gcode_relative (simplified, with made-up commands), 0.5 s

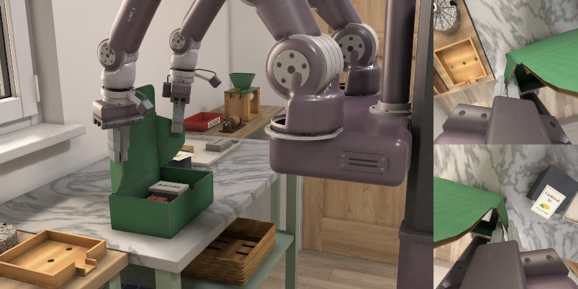R 499 -132 192, 12 7 -99, 50 -87 0, 13. L 488 139 191, 13 -7 -99, -46 -89 0, 8. Base. Camera -186 1024 503, 43 -87 -26, -90 -44 -2

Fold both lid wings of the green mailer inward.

T1 G91 G1 X-5.4 Y26.8 Z-0.3 A-0.2 B0.2 C-28.5 S12.5
T2 G91 G1 X-5.6 Y-27.9 Z0.1 A-0.4 B0.7 C28.6 S13.2
